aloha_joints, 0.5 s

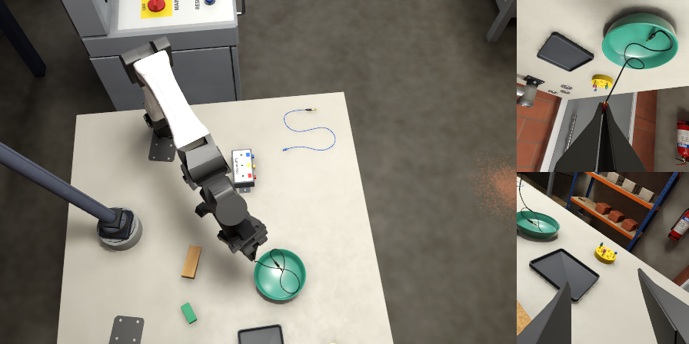R joints -61 18 130 73 13 12, 294 -379 130, 78 60 -17, 57 -59 57, 75. L joints 56 10 97 26 96 9, 330 -76 147, 49 -53 -69, 71 71 -4, 4. Camera 397 -360 1151, -6 43 -90, 100 9 -2
[0.973, 0.177, 1.701, 0.462, 1.678, 0.156, 0.05, -1.073, 0.318, 2.271, 1.280, 0.230, 0.215, 1.00]

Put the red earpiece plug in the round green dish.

[0.935, 0.295, 1.732, 0.335, 1.648, 0.136, 0.00, -1.073, 0.318, 2.271, 1.280, 0.230, 0.215, 1.00]
